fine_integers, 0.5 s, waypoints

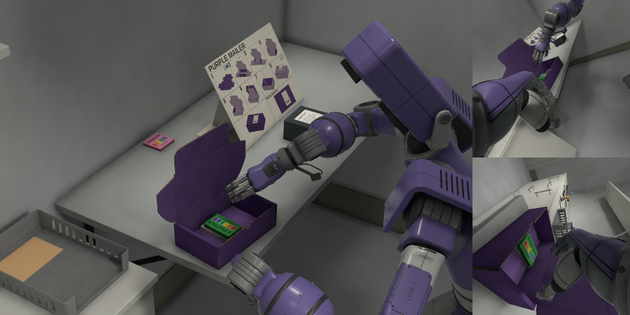R 536 -152 119, 64 -30 -70, 47 88 5, 79, tips 15 0 125, 21 94 126, 4 93 125, -13 93 122. L 435 253 144, 4 -17 -98, -26 95 -17, 30, tips 15 -24 124, 21 -70 125, 4 -70 125, -13 -70 121. Base. Camera 214 1437 1273, 18 -82 -54, -98 -21 0
53587,-15178,11919,5949,22832,-1773,7867,1480,-21,12456,2128,9369,12572,424,9323,12505,-1277,9339,12186,43529,25349,14439,-4113,30863,-2725,3041,1455,-2429,12403,2075,-6971,12505,406,-6969,12517,-1268,-7025,12149,0,0,0

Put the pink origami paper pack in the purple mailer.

47738,-28792,11743,8122,23202,-1778,8056,1478,-124,12455,2125,9384,12570,424,9542,12506,-1277,9439,12186,43532,25355,14438,-4114,30864,-2705,3062,1476,-2453,12404,2071,-6919,12503,409,-6951,12517,-1265,-7014,12146,-9,0,-1
